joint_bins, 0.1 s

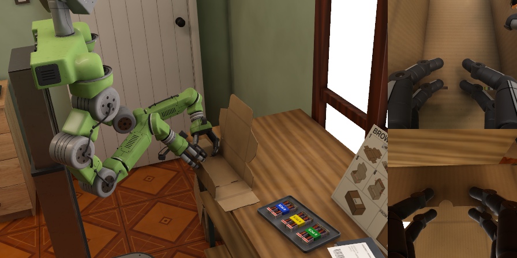R joints -40 -51 63 97 5 -92 -28, 424 -33 854, 63 4 -77, -7 100 0, 50, tips 18 -33 146, 18 32 147, -18 33 147, -18 -33 146. L joints 4 -11 52 60 84 -121 48, 502 57 809, 5 -67 -74, -100 -7 -1, 26, tips 18 21 146, 18 -21 147, -18 -21 147, -18 20 146. Torso joints 656. Base. Camera 40 -1624 1842, 21 86 -46, 96 -28 -8

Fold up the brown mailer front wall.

134 134 131 120 136 123 124 105 128 128 128 128 128 128 128 128 128 128 128 128 128 128 128 128 128 128 128 53 128 128 128 128 128 128 128 128 128 128 128 128 128 128 128 128
